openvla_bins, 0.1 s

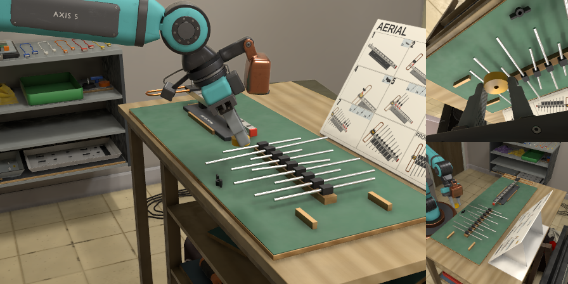R 53 -12 1079, 46 83 32, -4 -34 94, 30. Base. Camera 502, -3 -94 -35

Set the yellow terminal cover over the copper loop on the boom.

125 121 146 129 124 126 0 128 128 128
